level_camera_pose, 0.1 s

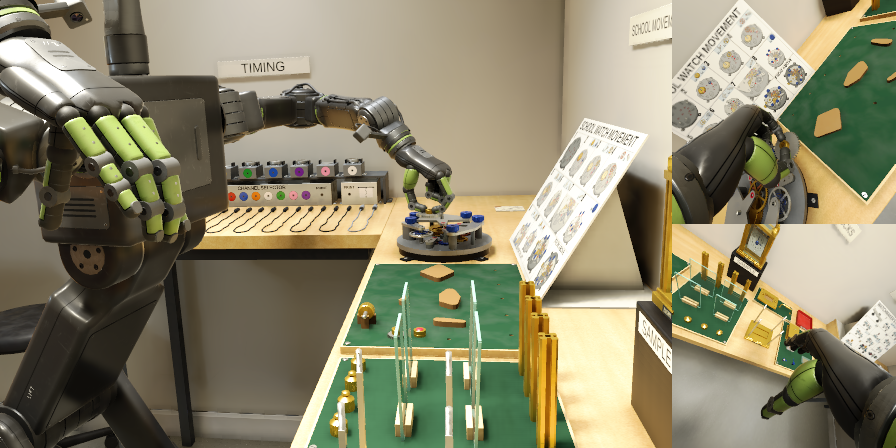R -178 90 472, 0 100 0, 93 0 -36, 96, tips 15 -12 123, 21 106 124, 4 106 125, -13 107 122, -28 104 102. L 169 251 1181, 5 100 -5, -84 7 54, 3, tips 17 -34 106, 18 -58 108, 6 -45 62, -10 -42 56, -22 -42 51. Base. Camera 344, -1 21 98, 100 5 0
R455522368500600500593500464096t500500500i500500500m500500500r500500500l500500500 L542563545505600495416507554003t500500500i500500500m500500500r500500500l500500500 B500500500

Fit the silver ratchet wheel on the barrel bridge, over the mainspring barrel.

L546563558505600496418507557000t501497498i501505497m500501501l501501501
